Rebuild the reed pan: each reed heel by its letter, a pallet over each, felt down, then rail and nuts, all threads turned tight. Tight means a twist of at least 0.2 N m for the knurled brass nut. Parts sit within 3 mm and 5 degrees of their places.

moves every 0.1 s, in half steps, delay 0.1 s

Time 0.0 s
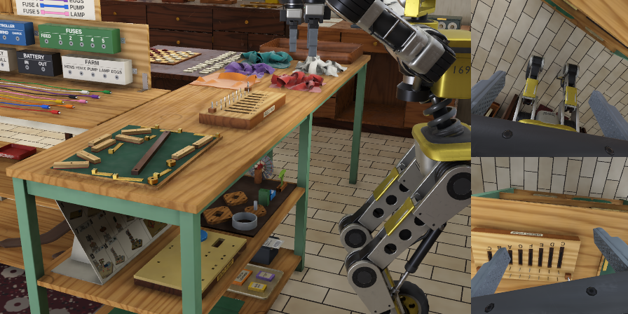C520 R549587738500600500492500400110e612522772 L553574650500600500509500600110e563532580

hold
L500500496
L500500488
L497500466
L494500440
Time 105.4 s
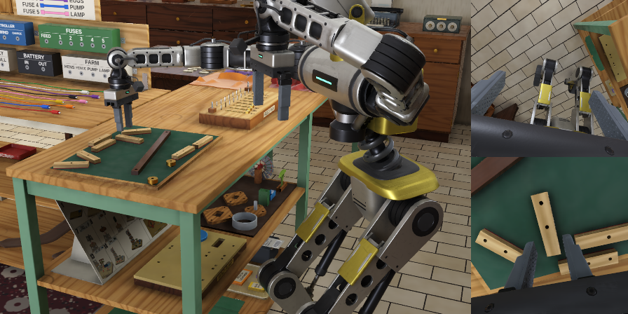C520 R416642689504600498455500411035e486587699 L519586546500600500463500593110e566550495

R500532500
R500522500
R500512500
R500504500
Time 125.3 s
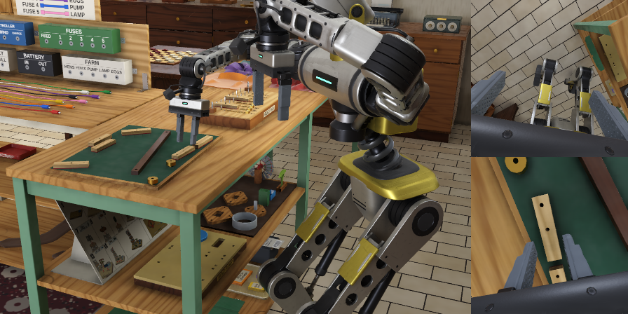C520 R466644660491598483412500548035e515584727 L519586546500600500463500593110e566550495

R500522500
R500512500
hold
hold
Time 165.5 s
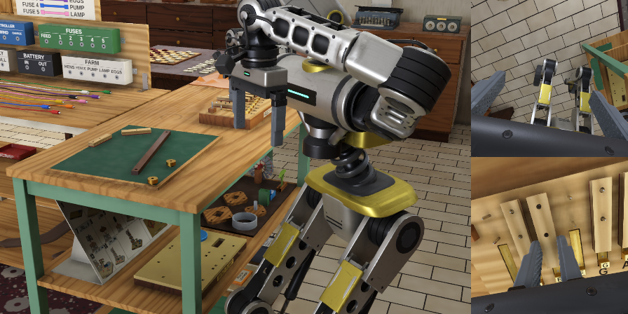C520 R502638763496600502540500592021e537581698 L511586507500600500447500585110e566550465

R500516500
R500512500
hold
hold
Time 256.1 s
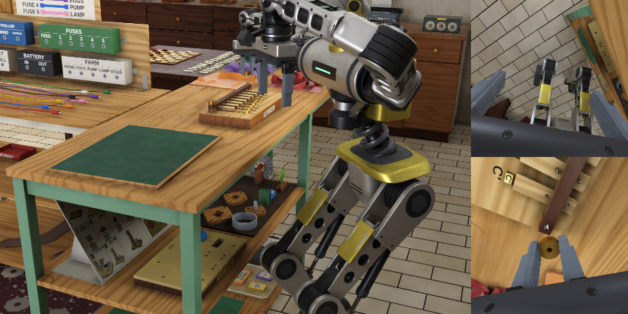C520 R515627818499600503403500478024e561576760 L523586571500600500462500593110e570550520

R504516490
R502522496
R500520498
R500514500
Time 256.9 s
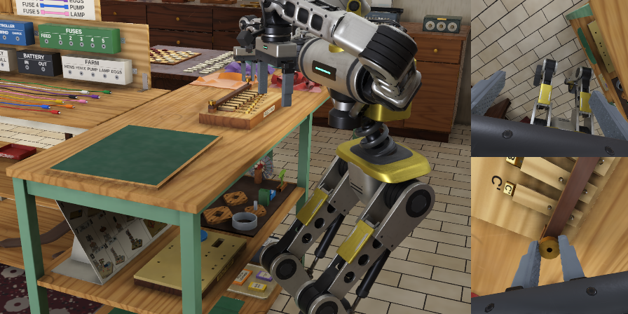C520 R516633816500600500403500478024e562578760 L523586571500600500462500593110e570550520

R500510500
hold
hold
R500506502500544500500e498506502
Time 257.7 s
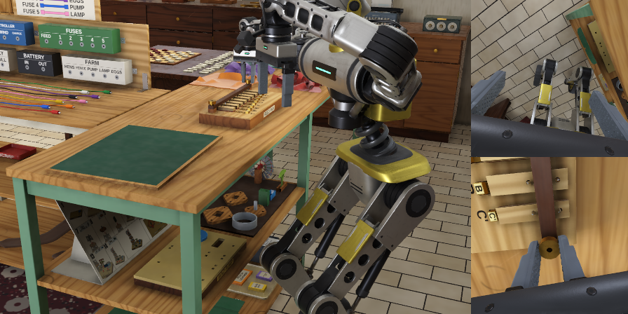C520 R516635816500600500407500538024e562578760 L523586571500600500462500593110e570550520

R500506500500610500500
R500506500500610500500
R500506502500610500500e502504498
R500506500498610500500
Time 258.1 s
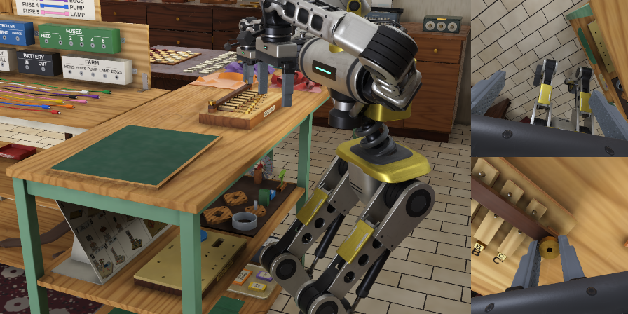C520 R516635816500600500472500596024e561578760 L523586571500600500462500593110e570550520

R500506500500610500500
R500506500500610500500
R500506500500610500500e502506500
R500506500500610500500
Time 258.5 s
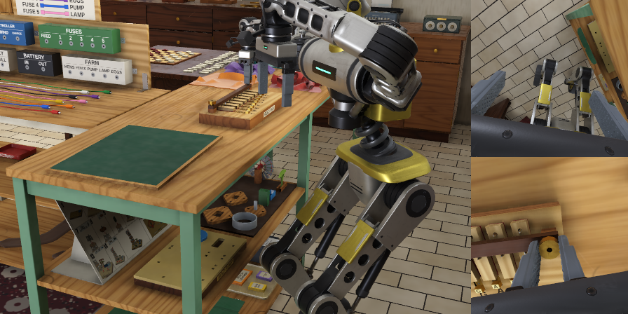C520 R516635816500600500550500587024e562578760 L523586571500600500462500593110e570550520

R500506500500610500500
R500506500500610500500
R500504500498610500500
R500504500500610500500e498502502
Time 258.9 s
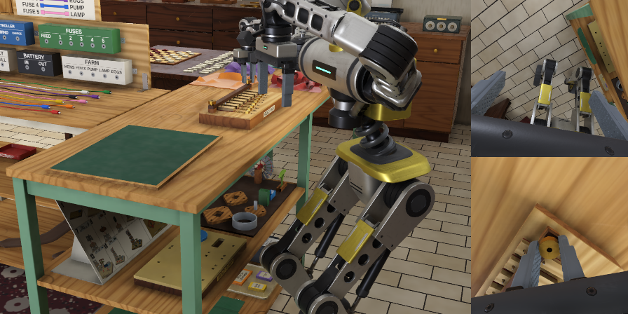C520 R516635816500600500594500533024e561577760 L523586571500600500462500593110e570550520

R500504500500610500500
R500504500500610500500
R500504500500610500500
R500504500500610500500e500500500
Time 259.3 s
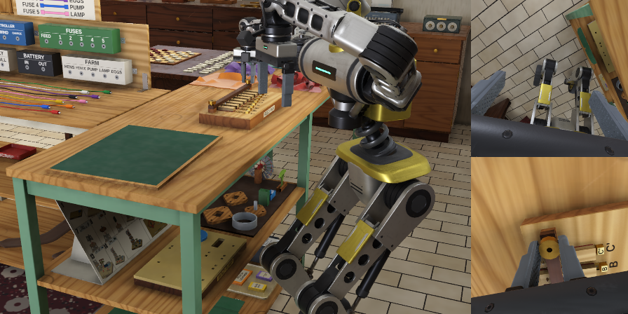C520 R516635816500600500584500446024e561576760 L523586571500600500462500593110e570550520

R500504500500610500500
R500504500500610500500
R500504500500610500500
R498504500500610500500e500502500
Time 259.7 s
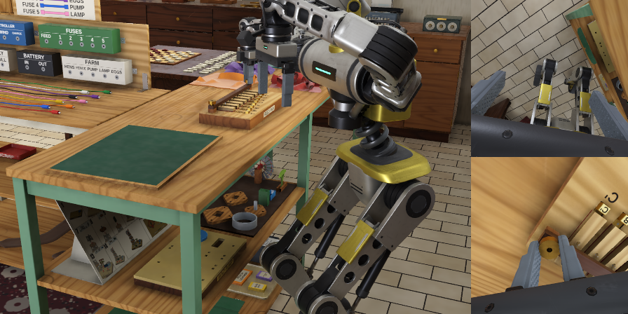C520 R516635816500600500520500402024e561575760 L523586571500600500462500593110e570550520

R498504500500604500500
R498504500500566500500
R500504500500524500500
hold
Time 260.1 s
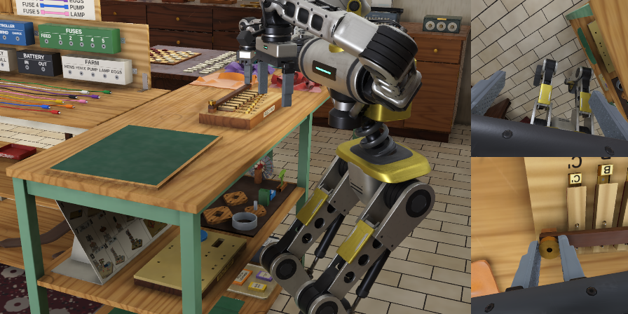C520 R516635816500600500472500404024e561575760 L523586571500600500462500593110e570550520

hold
R498504500500500500511
hold
hold
hold
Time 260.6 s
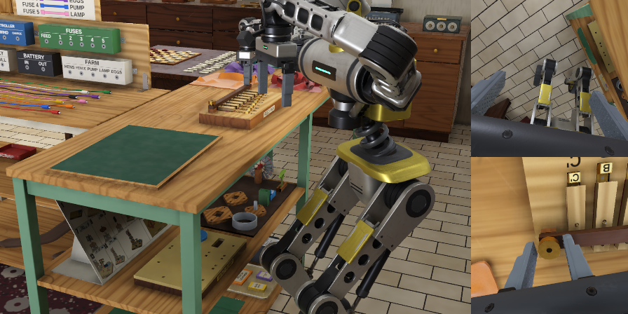C520 R516635816500600500471500404035e561575760 L523586571500600500462500593110e570550520

R500500500500476500500
R500500502500434500500
R500500500500402500500
R500500500500392500500e502508500
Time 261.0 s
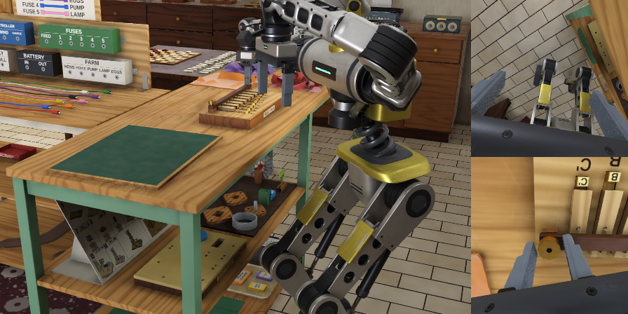C520 R516635816500600500503500400035e561575760 L523586571500600500462500593110e570550520

R502500500500390500500
R502500500500390500500
R500500500500390500500
R500500500500390500500e502510500
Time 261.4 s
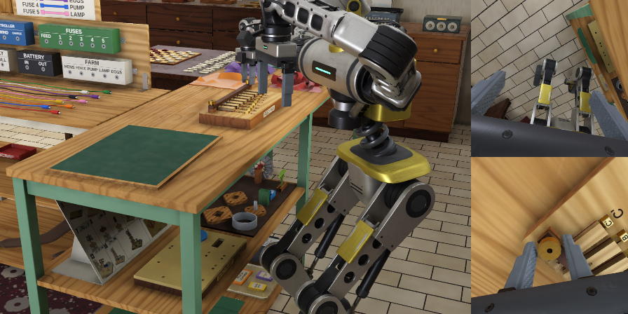C520 R516635816500600500567500426035e561576760 L523586571500600500462500593110e570550520

R500500500500390500500
R500500500500390500500
R500500500500390500500
R500500500500390500500
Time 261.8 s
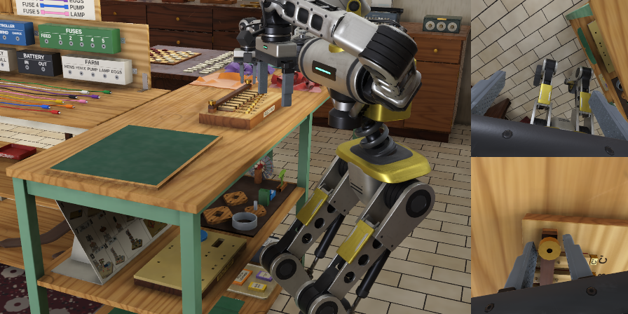C520 R516635816500600500600500509035e561577760 L523586571500600500462500593110e570550520

R500500500500390500500e502510500
R500500500500390500500
R500502500500390500500
R500500500500390500500
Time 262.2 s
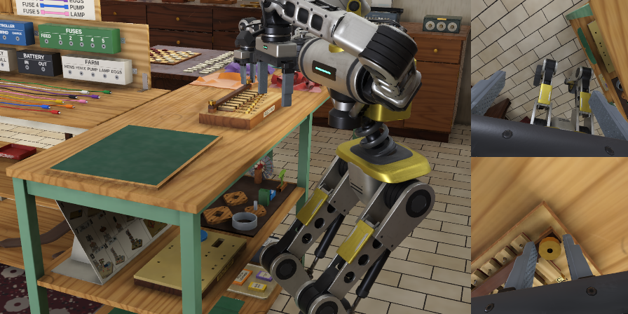C520 R516635816500600500562500579035e561578760 L523586571500600500462500593110e570550520

R500500500500390502500
R500500502500390502500e502504500
R500500502500390500500
R500500500500390500500
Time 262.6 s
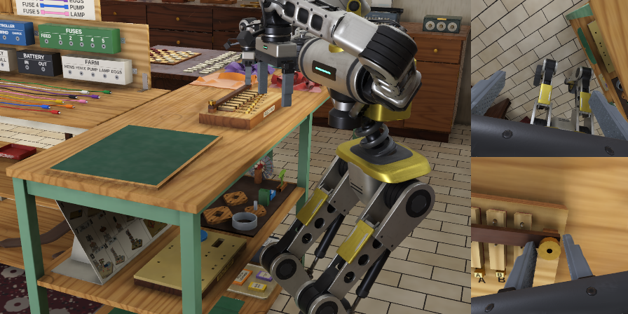C520 R516635816500600500495500600035e562578760 L523586571500600500462500593110e570550520

R500500498500390500500e502508500
R500500500500390500500
R500500500500390500500
R500500500500390500500
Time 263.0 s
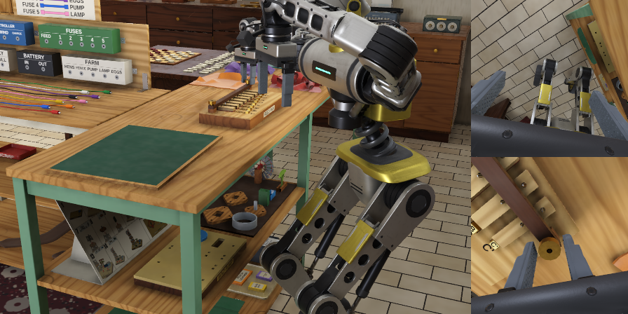C520 R516635816500600500418500557035e562579760 L523586571500600500462500593110e570550520

R500500500500398500500
R500500500500414500500e500506500
R500500500500436500500
R500500500500460500500
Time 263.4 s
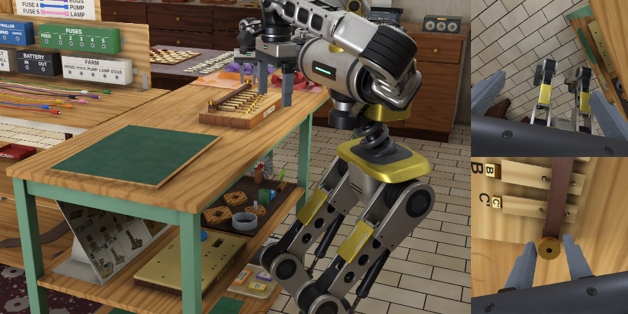C520 R516635816500600500400500491035e562580760 L523586571500600500462500593110e570550520

R500500500500480500500
hold
hold
R500500500500500500465
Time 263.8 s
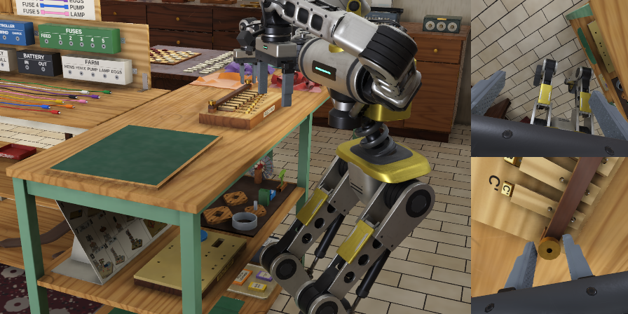C520 R516635816500600500403500477035e561579760 L523586571500600500462500593110e570550520

hold
hold
hold
R500500500500508500500
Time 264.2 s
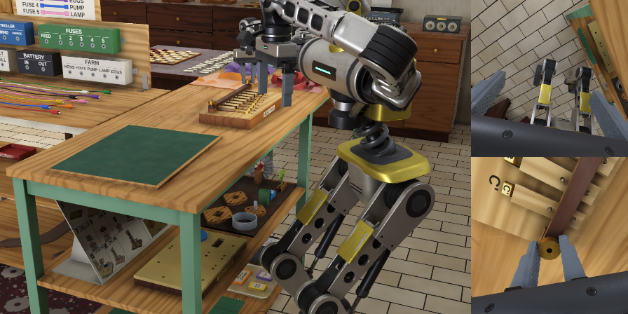C520 R516635816500600500403500477026e561579760 L523586571500600500462500593110e570550520

R500500500500544500500
R500500500500584500500
R500500500500604500500e502504500
R500500500500608500500
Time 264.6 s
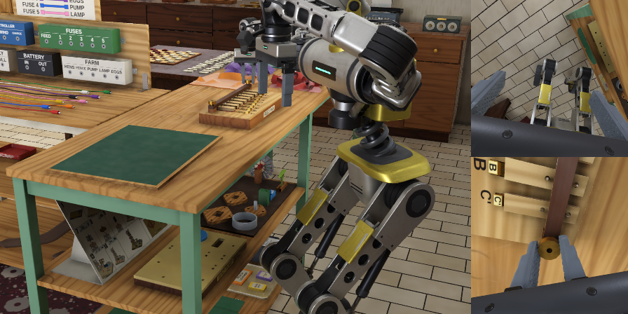C520 R516635816500600500402500519026e562579760 L523586571500600500462500593110e570550520

R500500500500610500500
R500500500500610500500
R500500500500608500500e498500502
R500500500500608500500
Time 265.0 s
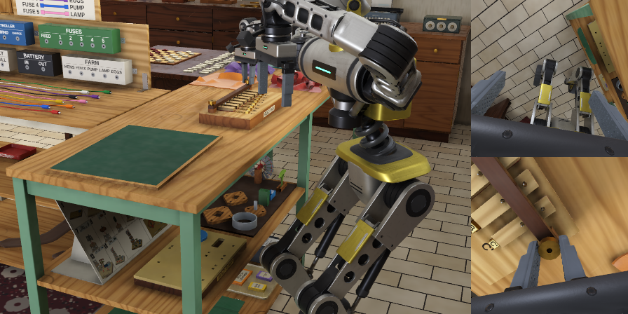C520 R516635816500600500438500578026e562579760 L523586571500600500462500593110e570550520

R498500500500610500500
R498500500500610500500e496498502
R498500500500608500500
R500500500500608500500
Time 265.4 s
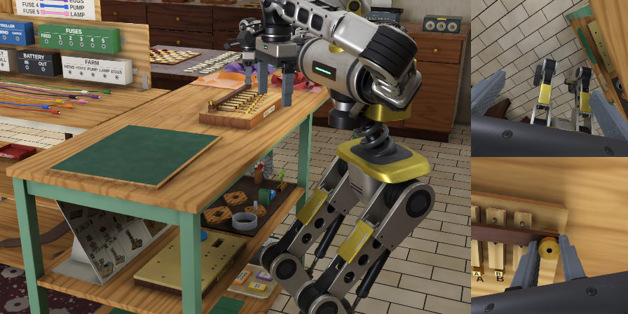C520 R516635816500600500513500599026e562578760 L523586571500600500462500593110e570550520

R500500500500608500500e500498500
R500500500500608500500
R498500500500610500500
R498500500500610500500e498500500
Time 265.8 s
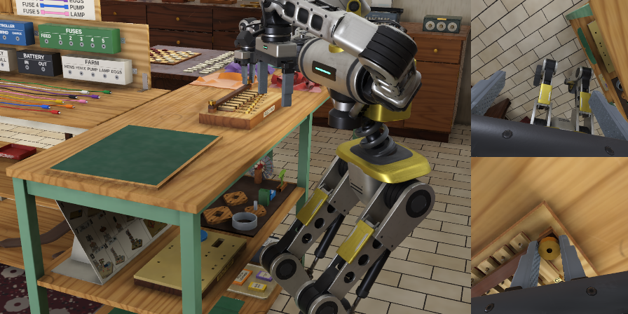C520 R516635816500600500586500551026e562577760 L523586571500600500462500593110e570550520

R500500502500608500500
R500500502500608500500
R500500502500608500500
R500500500500610500500e500498500
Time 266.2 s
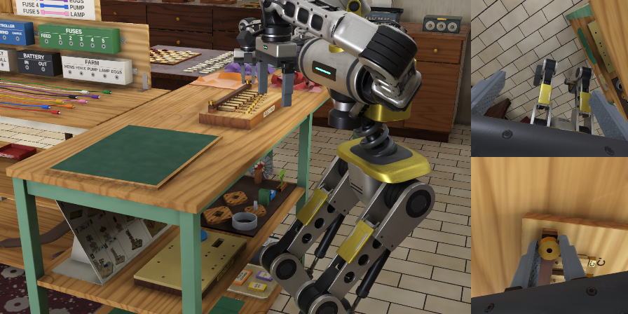C520 R516635816500600500599500483026e561577760 L523586571500600500462500593110e570550520

R500500500500610500500
R500500500500608500500
R500498502500608500500e498498500
R500498500500608500500
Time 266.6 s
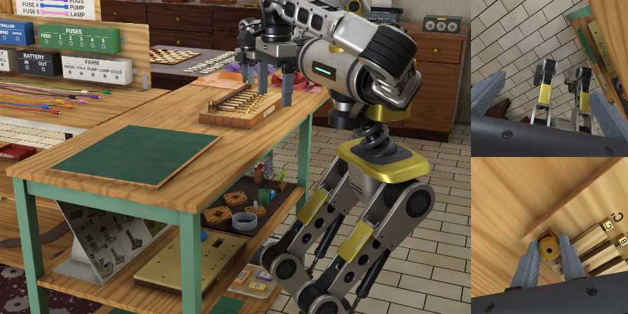C520 R516635816500600500556500417026e561576760 L523586571500600500462500593110e570550520

R500498500500610500500
R500498500500602500500e500498500
R500498500500564500500
R500498500500524500500
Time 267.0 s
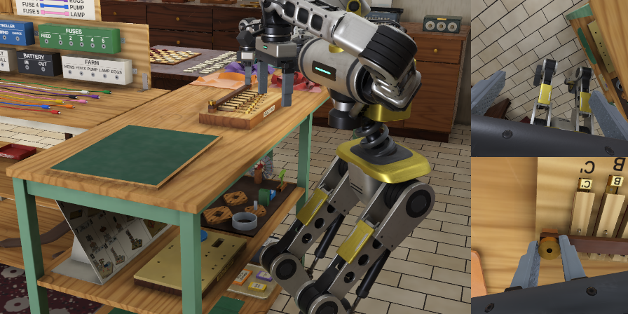C520 R516635816500600500475500403026e561575760 L523586571500600500462500593110e570550520

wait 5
R500496500
hold
hold
R500496500500500500510
R500496500500500500509
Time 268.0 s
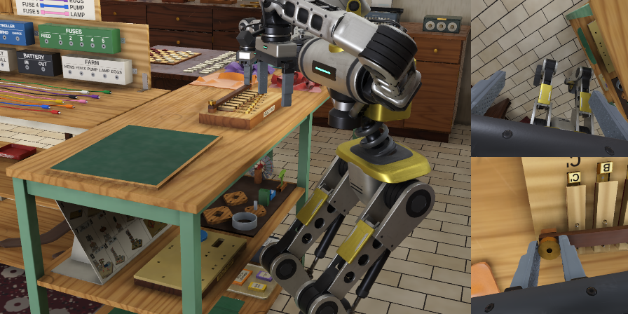C520 R516635816500600500471500404026e561575760 L523586571500600500462500593110e570550520

R500498500
hold
R500502500500474500500
R500500500500432500500
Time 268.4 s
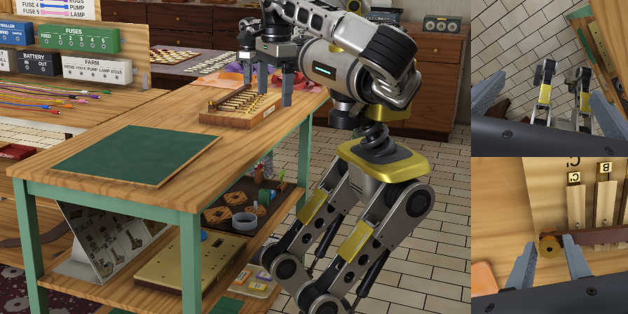C520 R516635816500600500471500404035e561575760 L523586571500600500462500593110e570550520

R500500500500402500500
R500500500500392500500e502508500
R500500500500390500500
R500500500500390500500
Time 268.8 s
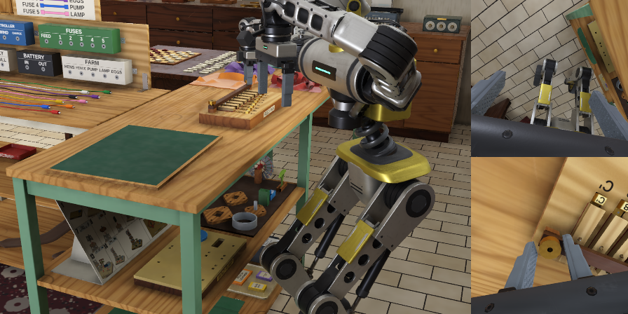C520 R516635816500600500542500409035e561576760 L523586571500600500462500593110e570550520

R500500500500390500500
R500500500500390500500e504508498
R500500500500390500500
R500500500500390500500
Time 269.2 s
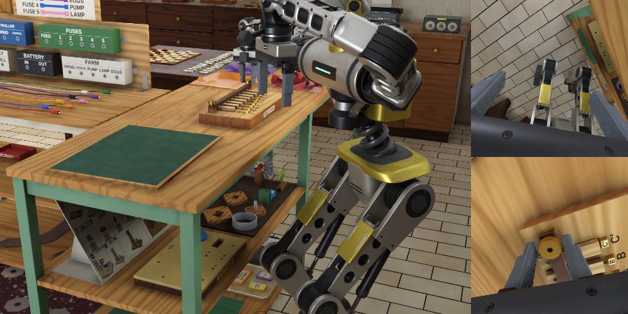C520 R516635816500600500595500469035e561577760 L523586571500600500462500593110e570550520

R500500500500390500500
R500500500500390502500e504508500
R500500500500390502500
R500500500500390500500
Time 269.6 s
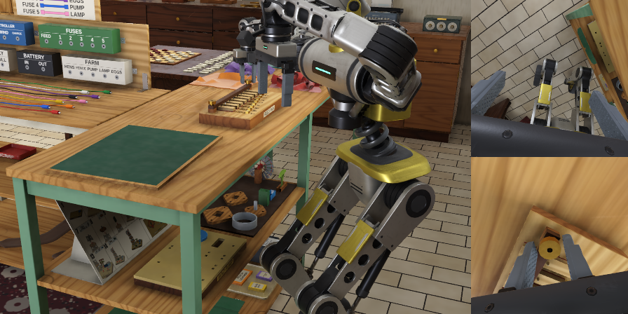C520 R516635816500600500592500538035e561578760 L523586571500600500462500593110e570550520

R500500500500390500500
R500500500500390500500e500506500
R500500500502390500500
R500500500500390500500
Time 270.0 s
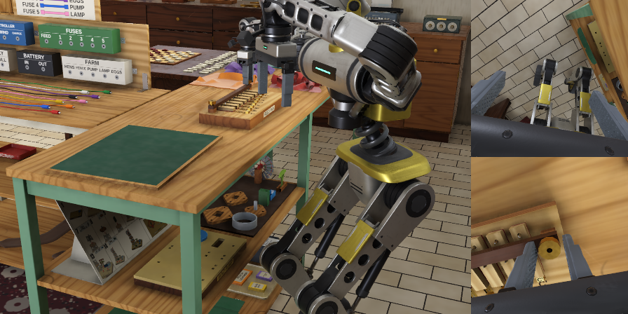C520 R516635816500600500535500594035e561578760 L523586571500600500462500593110e570550520

R500500500500390500500
R500500500500390500500e502508500
R500500500500390500500
R500500500500390500500
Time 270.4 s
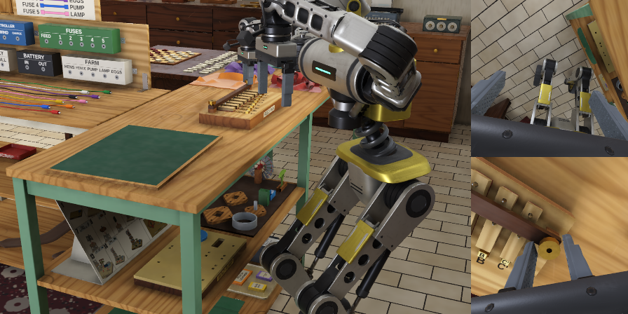C520 R516635816500600500456500590035e562579760 L523586571500600500462500593110e570550520

R500500500500390500500
R500500500500390500500e500504500
R500500500500398500500
R500500500500414500500
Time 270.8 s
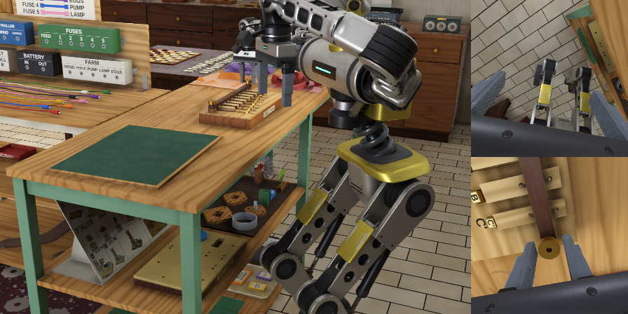C520 R516635816500600500404500529035e562579760 L523586571500600500462500593110e570550520

R500500500500436500500
R500500500500460500500
R500500500500480500500
hold
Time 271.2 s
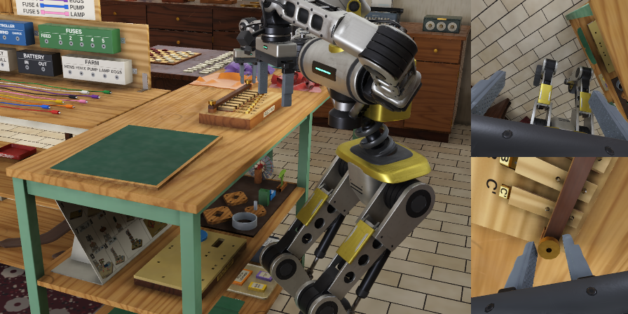C520 R516635816500600500402500480035e562579760 L523586571500600500462500593110e570550520

hold
R500500502500500500465
hold
R500500500
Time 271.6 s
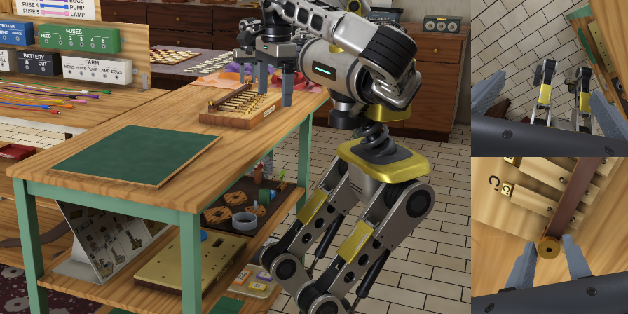C520 R516635816500600500403500477030e562579760 L523586571500600500462500593110e570550520

hold
R500500500500508500500
R500500500500546500500e498504502
R500500500500586500500
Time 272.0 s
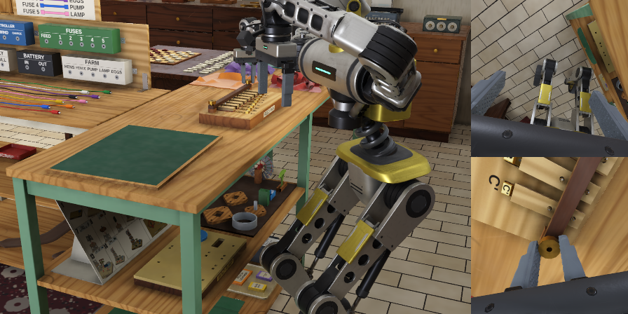C520 R516635816500600500401500483025e562579760 L523586571500600500462500593110e570550520

R500500500500604500500
R500500500500608500500e498500502
R498500500500608500500
R498500500500608500500
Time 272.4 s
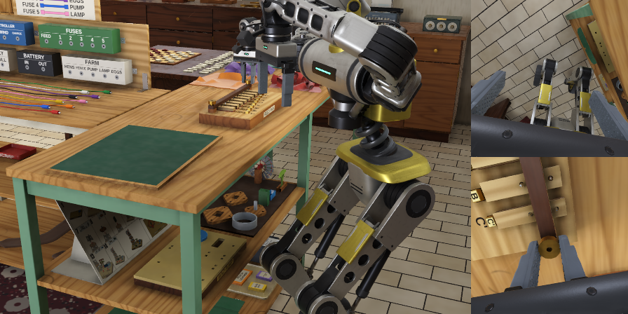C520 R516635816500600500417500556025e562579760 L523586571500600500462500593110e570550520

R498500500500608500500e496500502
R498500500500608500500
R498500500500608500500
R498500500500610500500
